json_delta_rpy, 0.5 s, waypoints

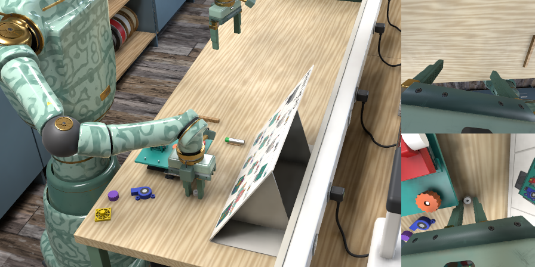R 523 -250 14, 0 0 -100, 100 0 0, 23. L 432 317 151, 1 0 -100, -29 -96 0, 110. Base. Camera 973 -1252 1055, -31 73 -61, 94 34 -6

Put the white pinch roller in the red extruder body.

{"right": {"position": {"x": 0.4, "y": 0.1, "z": -0.5}, "rotation": {"roll": 0.0, "pitch": -0.1, "yaw": 0.0}, "grip": 0.09}, "left": {"position": {"x": -0.1, "y": 0.2, "z": 0.0}}, "base": {"forward": 0.0, "left": -0.1, "turn_left": 0.0}}
